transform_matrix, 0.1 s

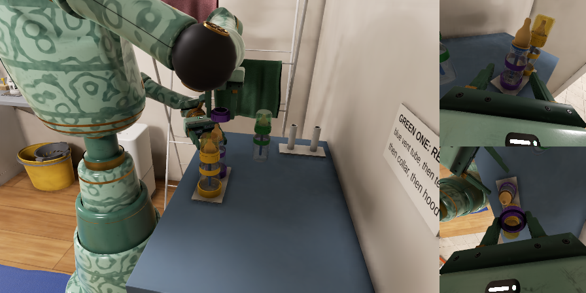R 343 -173 218, -1 0 -100, 93 -37 -1, 52. L 336 -89 86, 17 -96 -22, -99 -17 -1, 76. Base. Camera 166 -850 502, 22 85 -48, 97 -24 2
right matrix: 0.371 0.928 -0.009 0.343 0.929 -0.371 -0.004 -0.173 -0.007 -0.006 -1.000 0.218; gripper: 0.052
left matrix: 0.031 -0.986 0.166 0.336 -0.215 -0.169 -0.962 -0.089 0.976 -0.006 -0.217 0.086; gripper: 0.076
base: 0.000 0.000 0.000

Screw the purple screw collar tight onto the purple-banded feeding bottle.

right matrix: 0.022 1.000 -0.012 0.340 1.000 -0.022 -0.005 -0.147 -0.006 -0.012 -1.000 0.210; gripper: 0.046
left matrix: 0.031 -0.986 0.167 0.336 -0.216 -0.169 -0.962 -0.090 0.976 -0.006 -0.218 0.086
